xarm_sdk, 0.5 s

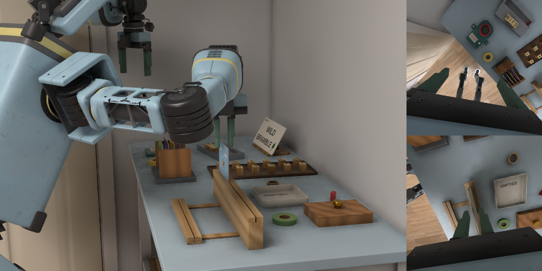R 358 -441 959, 0 0 -100, 82 -57 0, 22. L 480 53 1091, 0 0 -100, 0 -100 0, 110. Base. Camera -730 -1455 1317, 69 69 -22, 70 -71 -2
right.set_servo_cartesian([358.0, -441.0, 958.8, 179.9, -0.2, 55.0])
right.set_gripper_position(167)
left.set_servo_cartesian([480.4, 53.2, 1091.2, 180.0, 0.0, 0.0])
left.set_gripper_position(850)
base.move(0.0, 0.0, 0.0)

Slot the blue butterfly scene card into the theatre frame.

right.set_servo_cartesian([358.0, -440.8, 949.7, 179.8, -0.3, 55.0])
right.set_gripper_position(0)
left.set_servo_cartesian([480.5, 53.3, 1091.2, 180.0, 0.0, 0.0])
